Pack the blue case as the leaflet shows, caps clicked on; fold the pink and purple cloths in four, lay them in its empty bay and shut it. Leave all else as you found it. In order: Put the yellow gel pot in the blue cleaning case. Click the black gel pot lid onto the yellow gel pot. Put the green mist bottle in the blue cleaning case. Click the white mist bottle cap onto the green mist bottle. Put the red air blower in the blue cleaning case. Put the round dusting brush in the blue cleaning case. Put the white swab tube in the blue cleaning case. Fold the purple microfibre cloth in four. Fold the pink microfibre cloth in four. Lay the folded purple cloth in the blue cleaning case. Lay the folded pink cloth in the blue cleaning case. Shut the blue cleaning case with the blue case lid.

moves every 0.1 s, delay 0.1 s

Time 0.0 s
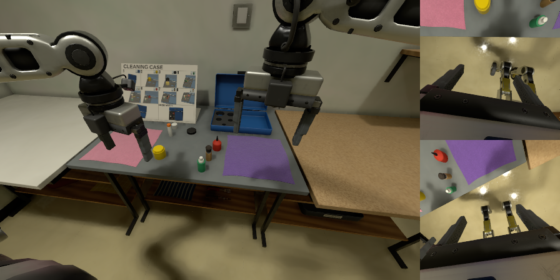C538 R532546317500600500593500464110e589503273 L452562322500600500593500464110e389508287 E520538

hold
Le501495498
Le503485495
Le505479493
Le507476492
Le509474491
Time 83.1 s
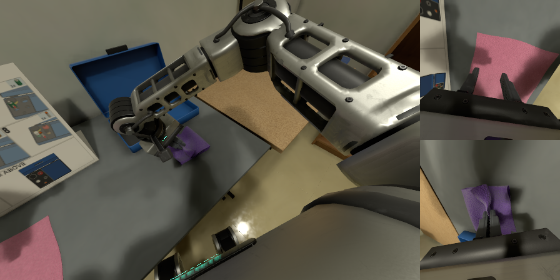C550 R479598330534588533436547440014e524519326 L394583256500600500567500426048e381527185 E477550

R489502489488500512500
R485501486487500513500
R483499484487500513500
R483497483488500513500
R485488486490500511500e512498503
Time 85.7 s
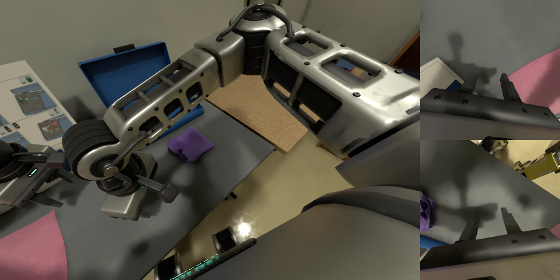C550 R467592283500600502487502401049e522520325 L412592289500600502487502401048e376529226 E477550

R499500499 B500500554
R499500499500499500500 B500500561
L500500499 B500500567
B500500572
B500500575
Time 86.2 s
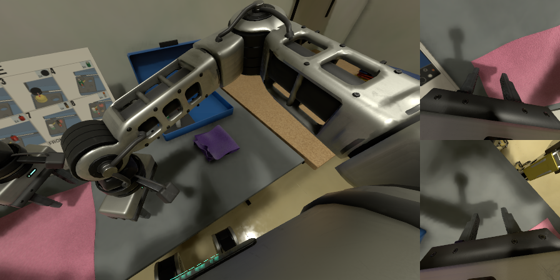C550 R466592282500600502488502401049e522520325 L412592289500600502487502401048e376529226 E477550

B500500577
L500500500 B500500577
B500500576
B500500573
B500500568
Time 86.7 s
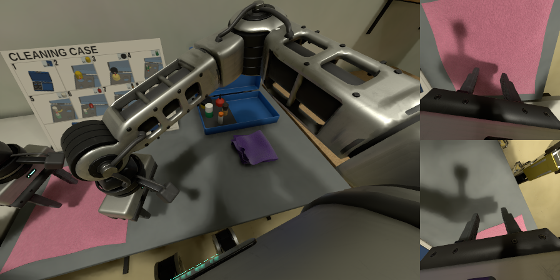C550 R466592282500600502488502401049e522520325 L412592289500600502487502401048e376529225 E477550

B500500563
B500500556
B500500548
B500500539
L501500501 B500500530
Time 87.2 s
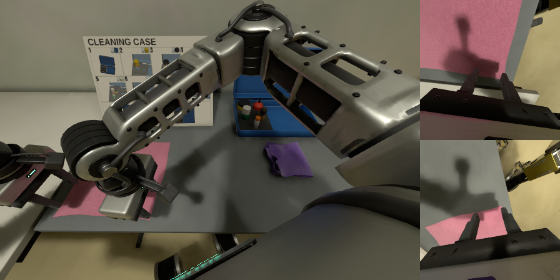C550 R467592283500600502488502401049e522520325 L412592289500600502487502401048e376529226 E477550

B500500519
R501500501 B500500508
R501500501500501500500 L500500501
hold
L500500500
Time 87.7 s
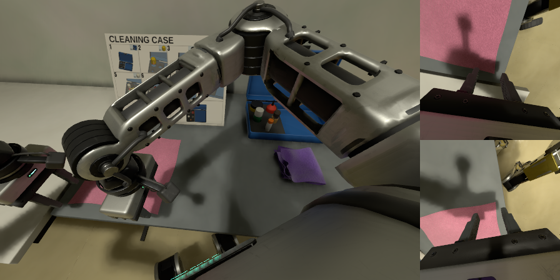C550 R467592283500600502488502401049e522520325 L412592289500600502487502401048e376529226 E477550

hold
hold
R500508500 L499508500
R499516500 L499516501
R499520500 L499520501
R499520500 L499520500
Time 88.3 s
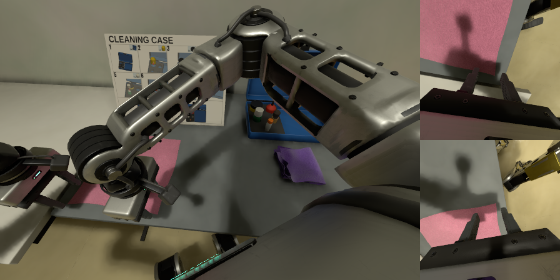C550 R467595283500600502487502401049e521522325 L412596289500600502487502401048e376530226 E477550

R500516499 L499516500
R500512500500500500490 L500512501500500500491
R500506503 L500506502
R500503505500500500482 L500504503500500500490
R501503505500500500500 L501504505
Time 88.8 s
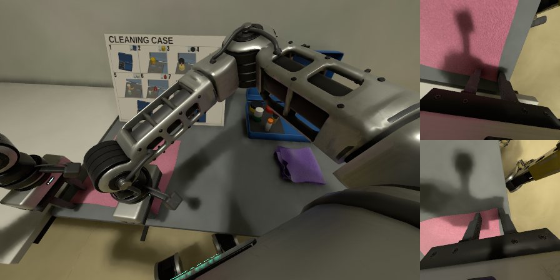C550 R466603283500600503487503401039e520526325 L411602290500600502487502401039e376533228 E477550

R501503505500500500490 L501504505500500500490
R501503507501500499500 L501504507501500499490
R501503506501500499491 L501504506501500499492
R501503508 L501504508502500500500
R501503507501500500495 L501504507502500500495
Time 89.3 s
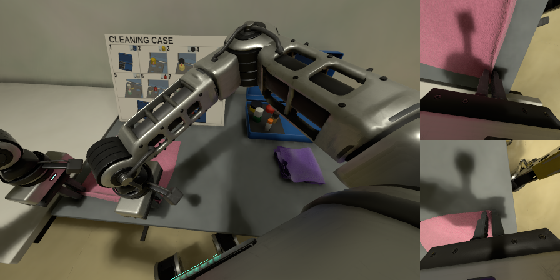C550 R466602286501600504487504401010e521525325 L412602293500600504487504401008e377533229 E477550

R501503508501500500495 L501504508
R502503508 L501504507
R502503507
L500504504
hold
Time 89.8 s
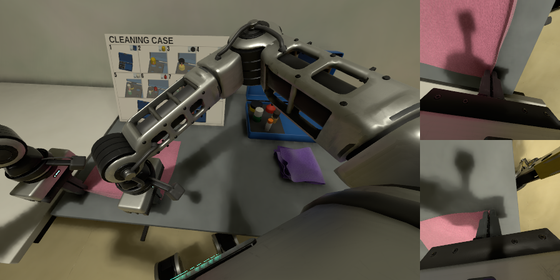C550 R467602288500600504488504401003e523525326 L412602295500600505487505401003e377533231 E477550

hold
hold
R501501504 L500502503500500500500
R501490506498500499500 L500491504497500500500
R501478508496500500500 L500479507495500500500
R502469515497500501500 L502469515
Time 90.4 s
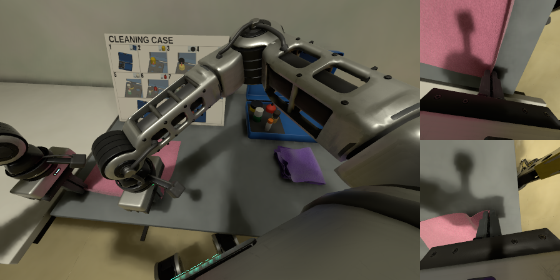C550 R467601289501600503487503401003e524524326 L412601296500600503487503401003e377532232 E477550

R503466523 L503466523e506484523
R504471532 L504471531
R505479538 L504478538
R505488541 L505488542
R505497543 L505497543
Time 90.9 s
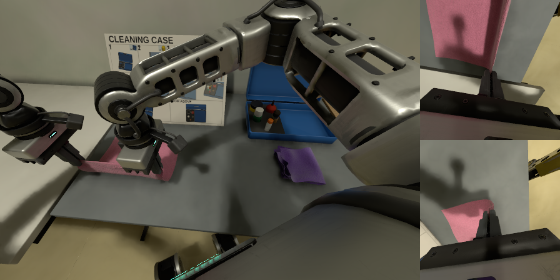C550 R469585304500600500487500401003e536517329 L414585310500600500487500401003e382526245 E477550

R505508542 L504508542500500501500
R505518540 L504518539
R504528532 L503528532
R502533523 L502534524
R502528516 L501529516
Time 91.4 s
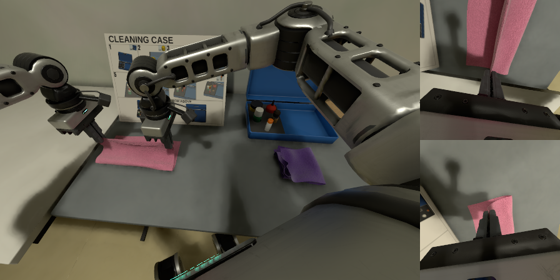C550 R472591325500600500488500401003e543522331 L417591332500600499487499401003e394530264 E477550

R502518512500500500511 L501519512501500500511
R501509511 L501510511
R501504512500500500517 L501505512500500500509
R502502517 L501503516e515500513
R503500522 L503500521e521498518
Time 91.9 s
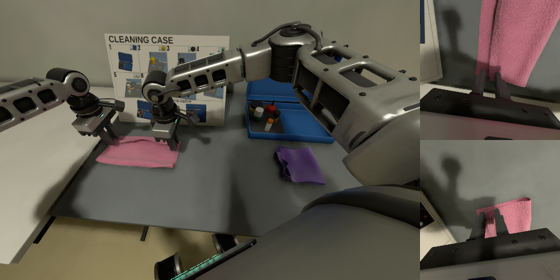C550 R473600333500600500488500401020e543527331 L418600339500600500487500401020e401535270 E477550

R503495523 L503495524
R502490521 L502490522
R501483514 L502482514
R502477507e502485500 L501477507
R508478500 L500480500500497501500
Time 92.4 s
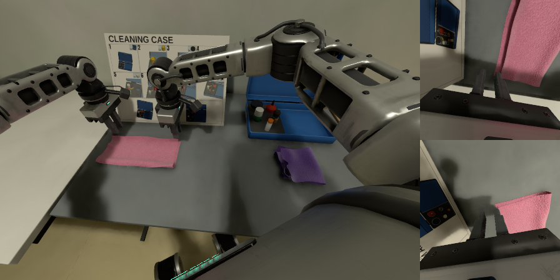C550 R474596344500600500488500401020e544526331 L419596350500600500487500401020e412533279 E477550

R518483495500502500505 L500486495500492500508
R532489492500512500500 L499492492500483500500
R543493488500522500504 L499497491500475500508
R549498486499524500500 L500500490500470500500
R551501486499522500504 L500502488500469499507e486498490
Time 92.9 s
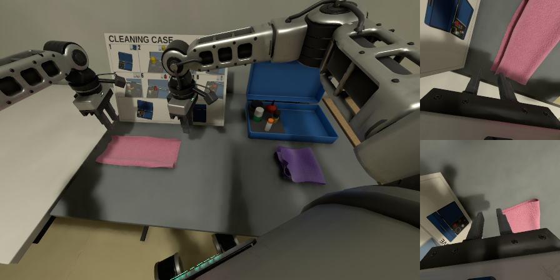C550 R488587341500600500470500404029e558519331 L419589348500600500512500401036e408530277 E477550

R552502486499521500500 L499503487499469499500e487499489
R551501486499521500503 L499503487499469499507e488500490
R551502486499521500500 L500504487499469500500e489499491
R551502486500520500504 L500503488499469500507
R551502486500520500500 L500502487500469499500
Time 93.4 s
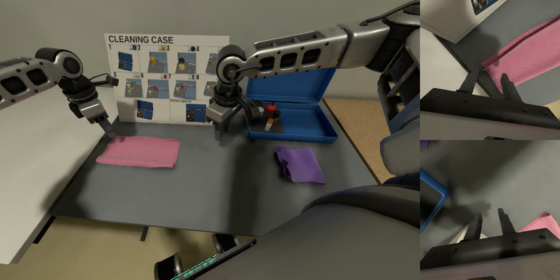C550 R516588333498600500435499424036e587519322 L419590341501600499566499425050e401529271 E477550

R551502486499521499504 L499503487500469499506
R551502485499520499500 L499503488499470499500
R551502486499520500503 L500503489499472500503
R551501486499520500500 L500502491499478500500
R551501487500520500504 L500501494500485500500
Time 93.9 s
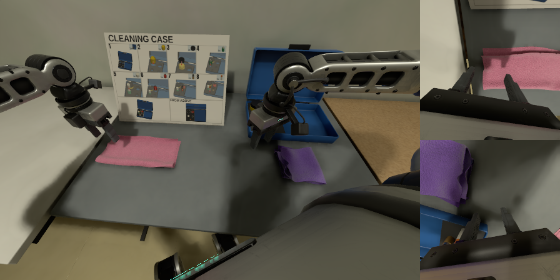C550 R544588324497600500411498455047e613525300 L418591334502600500596498473066e395530266 E477550

R551502487500521500500 L500501497500492500500
R551502486499520499504
R550501486499520499500e512515440
R547501487499519500500e506514444
R537502490499515500500e502510458 L500500499
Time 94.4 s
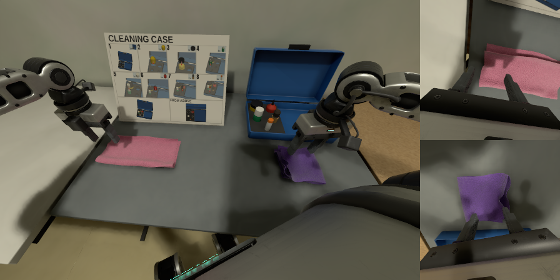C550 R573589316497600500400497493055e626533266 L418592332502600500599498488066e394531264 E477550

R526502493499510499500
R513500497500505499500
hold
hold
R500500500
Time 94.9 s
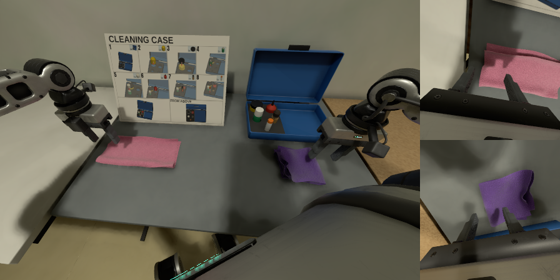C550 R585590313497600500401497510055e626537252 L418592332502600500599498487066e394531264 E477550

L500501500
L500508500500499499500
L500516500
L500519500500499500500
L500519500500498500500
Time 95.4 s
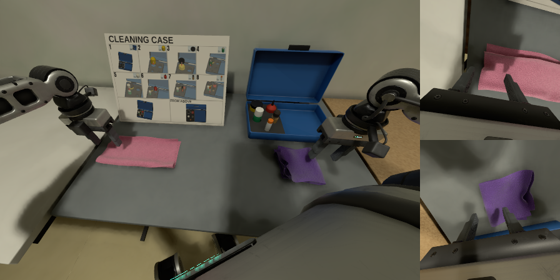C550 R585590313497600500401497510055e626536252 L418597332503600499599497488066e394533264 E477550

L499517499
L500513500500500500487
L504507500e501500500
L508505499500500499482e501500501
L509505498e501502501
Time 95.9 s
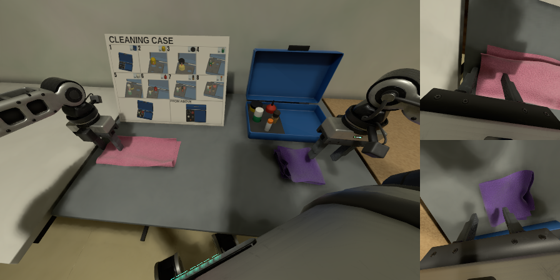C550 R585590313497600500401497510055e626537252 L419602332503600500599497490041e395535265 E477550

L508505498500500499490e501501502
L510505499499501498490e502501502
L509505499499500498490e502505501
L511505498499500497490e501504500
L509505498499500496491
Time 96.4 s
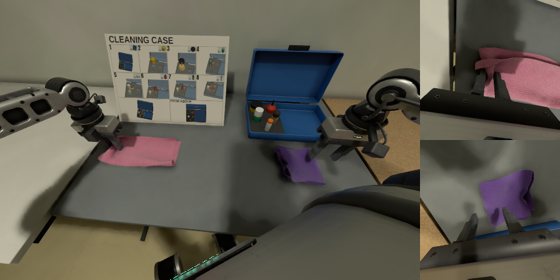C550 R585590313497600500401497510055e626537252 L423602332506600500599494490019e395536265 E477550

L510505498499501494490
L510505498499501494495
L508505498499500495495
hold
L506505499
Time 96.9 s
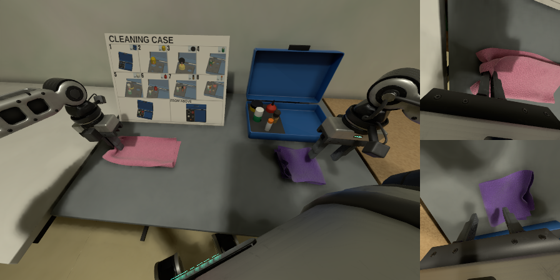C550 R585590313497600500401497510055e626536252 L425602332513599499599487490005e395536265 E477550

hold
L506505499500501498490
hold
hold
L507493498500500503500
L510481498500500508500
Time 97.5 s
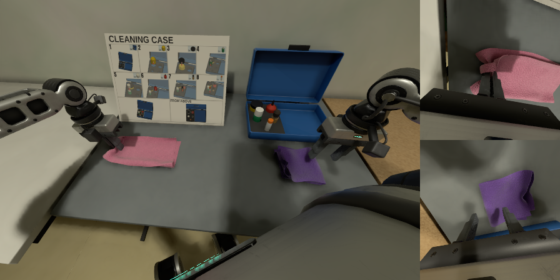C550 R585590313497600500401497510055e626536252 L425602332513599499599487490003e395536265 E477550

L514470499501500513500
L520468498501500517500
L528472498501500518500
L533478498501500517500
L536486497502500517500e532482524
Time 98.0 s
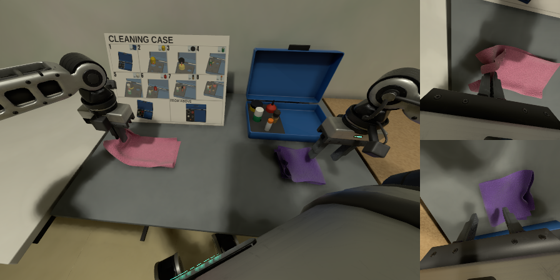C550 R585590313497600500401497510055e626536252 L435588330488599501599512490003e401527271 E477550

L538494497502500517500
L538504497501500517500
L536513497501500516500
L530523497501500513500
L524529498501500507500
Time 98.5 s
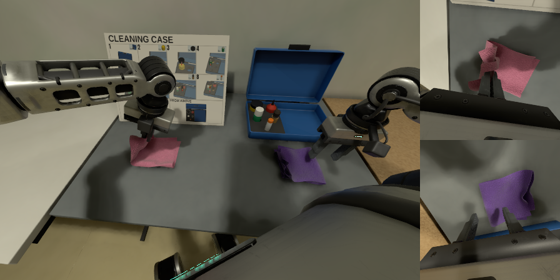C550 R585590313497600500401497510055e626536252 L456587328457590504590543491003e423523284 E477550

L517526498
L513518499500500496511
L511510499499500490500
L512504499499500486506
L516502498499501483500e486502496
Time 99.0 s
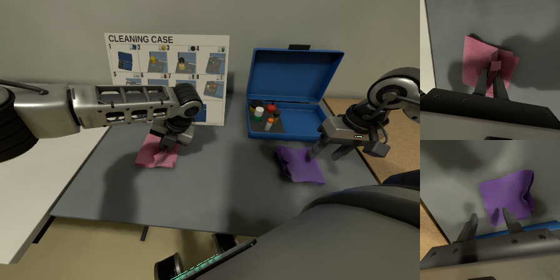C550 R585590313497600500401497510055e626536252 L465598327457590504590543491014e431530287 E477550

L520501498498501482500
L523499498498500482500
L524497498498500482500
L521488498499500485500
L515478499499500489500
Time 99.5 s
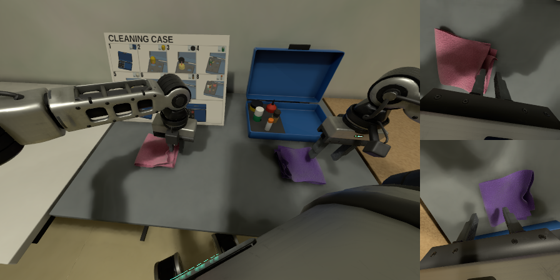C550 R585589313497600500401497510055e626536252 L477598326489599501599511490021e424533284 E477550

L507475499500500493500
L497477499
L479480497
L464483495
L456488494e467490482
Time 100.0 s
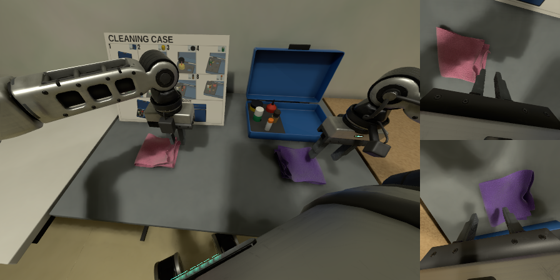C550 R585590313497600500401497510055e626536252 L477586325500600501599500490021e418529282 E477550

L457494494
L466497496
L477498497
L488499498
hold
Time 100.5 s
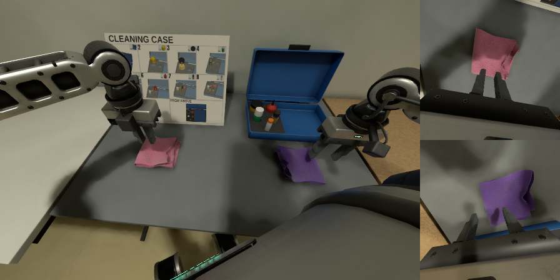C550 R585590313497600500401497510055e626536252 L457582323501600501599499490021e404527273 E477550

hold
hold
R499509500 L490498494
R499519501 L479496487
R499524500 L468493481
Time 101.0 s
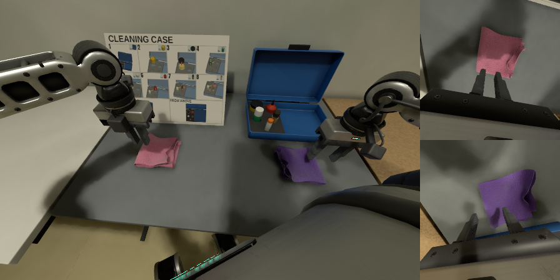C550 R584593313497600500401497510055e626536252 L453581321500600501599500490021e401527272 E477550

R499525500 L461491476
R499520500 L457491474499500500500e471494464
R499514500501500500490e500502501 L456491473e472493462
R497507500 L456491473e477495460
R497506500499501500489 L456491474
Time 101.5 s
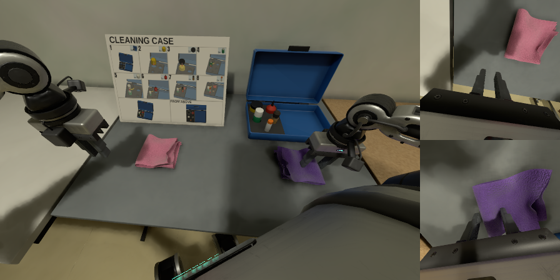C550 R584602313497600501401496510045e627535255 L430577307501600500599499490021e386525254 E477550

R495506500499500501500 L457490475
R496506500500500500490 L457491474
R494506500500500501500 L457491474
R494506500499501501490 L459491476
R492506500500501503490 L468493481
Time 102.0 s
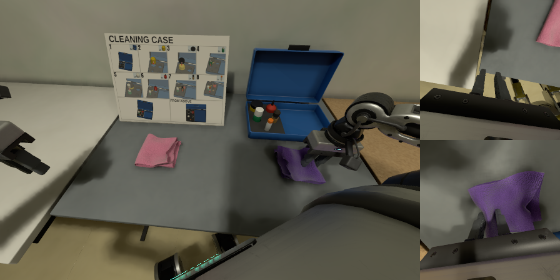C550 R581602314494600501401494510018e626536255 L406572293501600500599499490021e377524230 E477550

R490506500500500504491 L478495488
R490506500500499504492 L489497495
R490506501500499503494
R491506500500500502494 L500501501
R493507500500500502500
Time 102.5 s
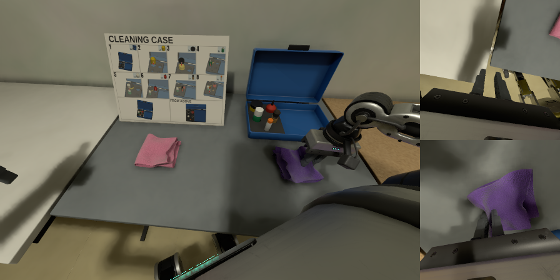C550 R579601314491600501401491510007e626536256 L397570288501600500599499490021e375524220 E477550

hold
hold
L500500501
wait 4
L500500503
hold
R495508502
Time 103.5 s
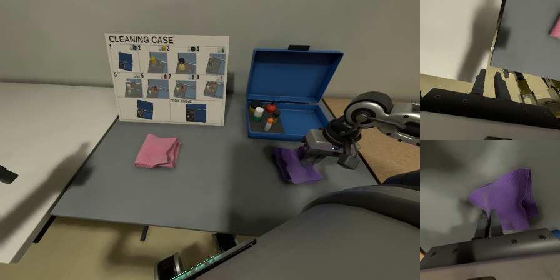C550 R578601314491600501401491510007e626536256 L398570288500600500599500490021e375524221 E477550

hold
hold
R495499502
R495489502
R499478502
R500466500e499504496
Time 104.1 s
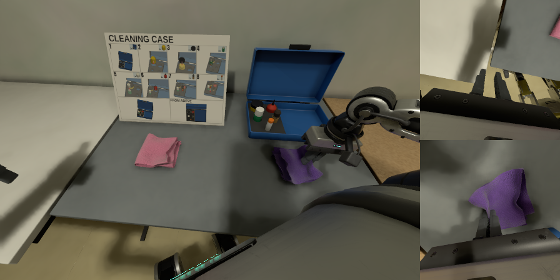C550 R577597314490599501401490510004e626536256 L398570288500600500599500490021e375524220 E477550

R503460501500496500500e500505498 L500500500
R507460504501490500500e500503501
R512468507502478500500e500502503 L500501500
R516478509504468501500e499501502
R519484511504464501500e500501501
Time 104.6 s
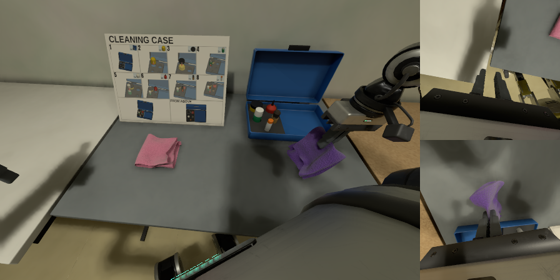C550 R581578316489599502402490486004e626538256 L398570288500600500599500490021e375524220 E477550

R521486512504463500500
R521486512505463500500e501492502
R520486511505464500500e501491502
R520487511505464500500e501488503
R520489513505463500500
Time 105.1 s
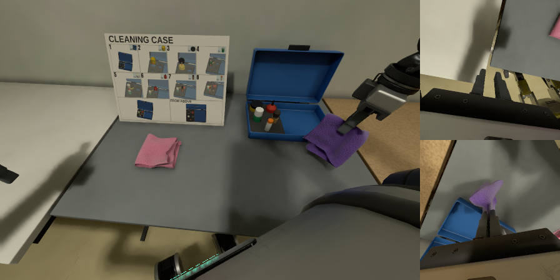C550 R593570322487599502434493425004e626536257 L398570288500600500599500490021e375525220 E477550

R519490514505463500500e500490509
R519491516504463500500e500491512
R520494517502463498500
R520496518501463495500
R520497519500464494500
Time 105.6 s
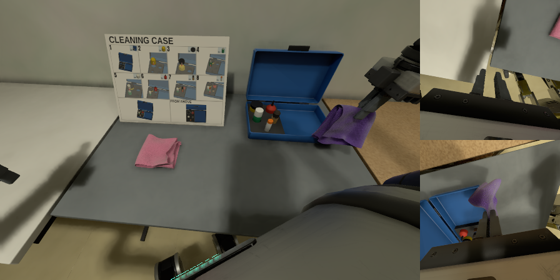C550 R604566331488599499499499400004e627531262 L398570288500600500599500490021e375525220 E477550

R520499521499464493500
R520501523498464492500
R520502524498464492500
R520503525499464493500
R520503525499464493500
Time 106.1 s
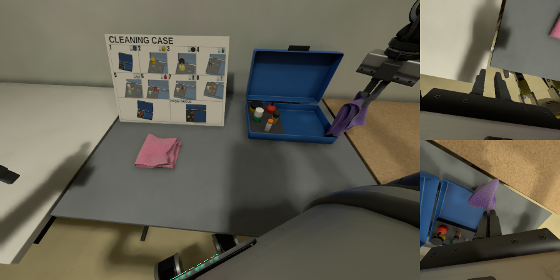C550 R615566343504600493563492423004e625527276 L398570288500600500599500490021e375525220 E477550

R520503525499464492500
R518503525499466492500
R514502520499474494500
R510501513499482496500
R505500506500491498500
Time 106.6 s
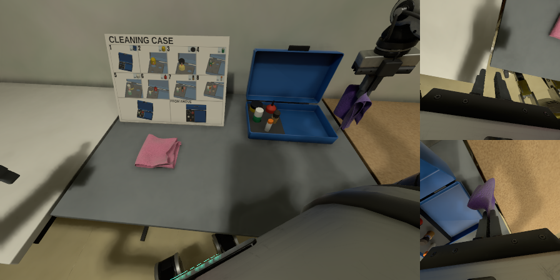C550 R625567355519598497593480470004e621526286 L398570288500600500599500490021e375525220 E477550

hold
hold
R501500500
hold
R500500500500499500500
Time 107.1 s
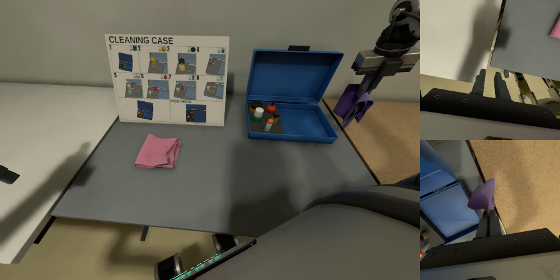C550 R625567356521598498595480475004e621526286 L398570288500600500599500490021e375525220 E477550

hold
R497503500
R492512501500498500500
R485519501499496500500
R477522502498494499500
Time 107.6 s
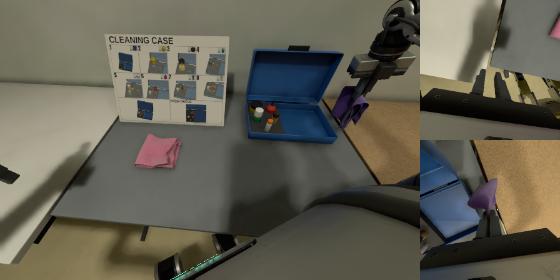C550 R623571356521598498595479478004e621526286 L398570288500600500599500490021e375525220 E477550

R472523502498493498500
R470520503498493497500
R470518503499494498500
R470518502499496500500
R471518502
